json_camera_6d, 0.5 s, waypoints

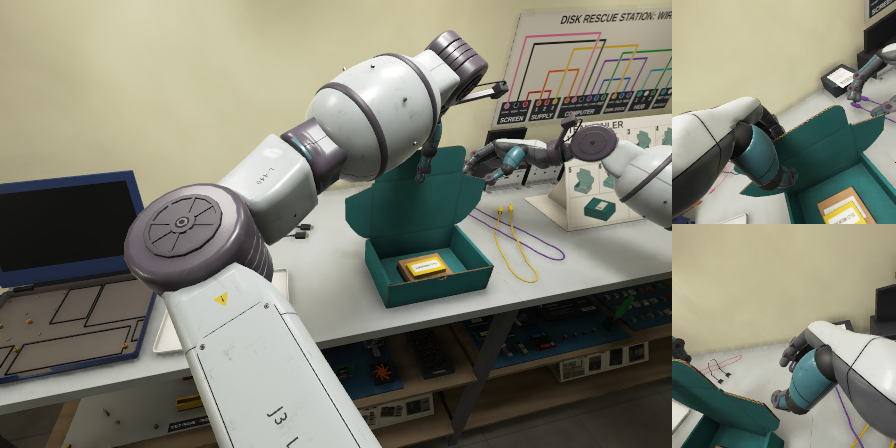R 362 -125 855, -78 59 20, -22 -57 79, 46, tips 21 25 153, 30 91 154, 6 91 155. L 174 -127 731, 2 81 59, 23 57 -79, 43, tips 21 -23 153, 29 -87 155, 6 -87 154. Base. Camera 586, -2 -81 -58
{"right": {"position": [0.362, -0.125, 0.855], "rotation": [-0.583, -0.574, -0.574, -0.222, -0.567, 0.793], "gripper": 0.046, "thumb": [0.021, 0.025, 0.153], "index": [0.030, 0.091, 0.154], "middle": [0.006, 0.091, 0.155]}, "left": {"position": [0.174, -0.127, 0.731], "rotation": [0.973, -0.148, 0.177, 0.230, 0.566, -0.791], "gripper": 0.043, "thumb": [0.021, -0.023, 0.153], "index": [0.029, -0.087, 0.155], "middle": [0.006, -0.087, 0.154]}, "base": [0.000, 0.000, 0.000]}

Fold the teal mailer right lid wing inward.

{"right": {"position": [0.361, -0.125, 0.855], "rotation": [-0.583, -0.574, -0.574, -0.222, -0.567, 0.793], "gripper": 0.046, "thumb": [0.021, 0.025, 0.153], "index": [0.030, 0.091, 0.154], "middle": [0.006, 0.091, 0.154]}, "left": {"position": [0.174, -0.110, 0.744], "rotation": [0.973, -0.149, 0.177, 0.231, 0.566, -0.791], "gripper": 0.027, "thumb": [0.022, -0.033, 0.153], "index": [0.029, -0.077, 0.155], "middle": [0.006, -0.080, 0.154]}, "base": [0.000, 0.000, 0.000]}
